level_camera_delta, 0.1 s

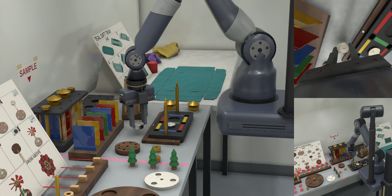R -48 574 1564, 0 100 0, 87 0 49, 36. Base. Camera 620, -1 30 95, 100 3 0

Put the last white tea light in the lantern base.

R539486526500500500495 B500500500
